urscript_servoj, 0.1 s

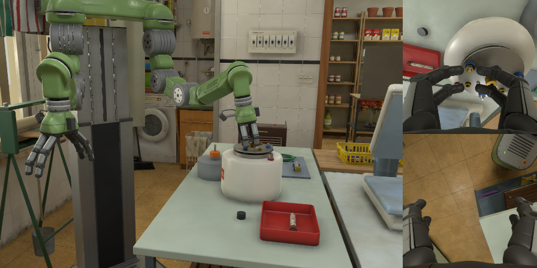R joints 23 1 70 45 65 -154 -70, 511 -379 207, 0 -1 -100, -38 92 -1, 126, tips 19 -86 139, 18 86 140, -18 86 139, -18 -86 139. L joints 0 15 48 51 119 137 88, 614 236 188, 11 15 -98, -80 60 0, 20, tips 19 18 130, 18 -18 131, -18 -17 130, -18 18 130. Torso joints 766. Base. Camera 1479 -674 503, -76 61 -21, 62 78 1
servoj([0.3969, 0.0141, 1.2145, 0.7858, 1.1344, -2.6906, -1.2211]) # right
rq_move(0) # right
set_thumb([0.019, -0.086, 0.139]) # right
set_index([0.018, 0.086, 0.140]) # right
set_middle([-0.018, 0.086, 0.139]) # right
set_ring([-0.018, -0.086, 0.139]) # right
servoj([0.0011, 0.2587, 0.8389, 0.8951, 2.0796, 2.3892, 1.5419]) # left
rq_move(214) # left
set_thumb([0.019, 0.018, 0.130]) # left
set_index([0.018, -0.018, 0.131]) # left
set_middle([-0.018, -0.017, 0.130]) # left
set_ring([-0.018, 0.018, 0.130]) # left
set_torso([0.766])
set_base([0.000, 0.000, 0.0000])

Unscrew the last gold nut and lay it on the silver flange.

set_index([0.018, 0.086, 0.139]) # right
servoj([0.0224, 0.2103, 0.8846, 0.9054, 2.2171, 2.3018, 1.1304]) # left
set_index([0.018, -0.019, 0.131]) # left
set_base([0.000, 0.000, -0.0002])
